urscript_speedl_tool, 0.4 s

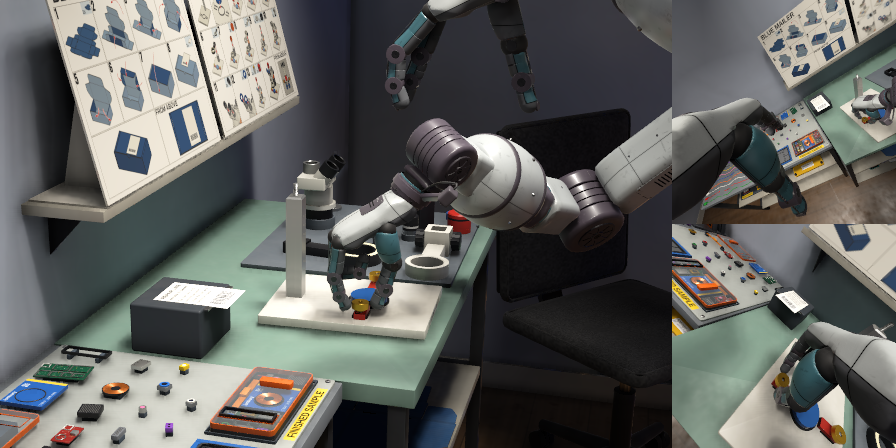R 46 612 1598, -1 100 0, -100 -1 -3, 15, tips 20 33 153, 25 82 155, 8 55 88. L 151 236 1269, 0 100 0, 98 0 -22, 119, tips 22 14 152, 30 -130 154, 6 -130 154. Base. Camera 662, 0 30 96, 100 -1 0

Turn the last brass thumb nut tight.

speedl(in_tool([0.000, 0.000, 0.000, 0.00, 0.00, 0.00]), a=5) # right
rq_move(255) # right
set_thumb([-0.034, 0.029, 0.002]) # right
set_index([0.032, -0.027, 0.001]) # right
set_middle([0.000, 0.000, 0.000]) # right
speedl(in_tool([0.000, 0.000, 0.000, 0.00, 0.00, 0.00]), a=5) # left
rq_move(0) # left
set_thumb([0.000, 0.000, 0.000]) # left
set_index([0.000, 0.000, 0.000]) # left
set_middle([0.000, 0.000, 0.000]) # left
set_base([0.000, 0.000, 0.000])
